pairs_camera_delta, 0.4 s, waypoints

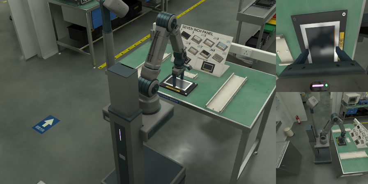R 284 -75 2071, 4 80 59, -59 49 -63, 94. Base. Camera 1218, -3 -80 -60

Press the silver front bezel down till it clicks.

position x=+0 y=-2 z=-1 rotation rx=-0.3 ry=-0.1 rz=+0.2 grip=+1
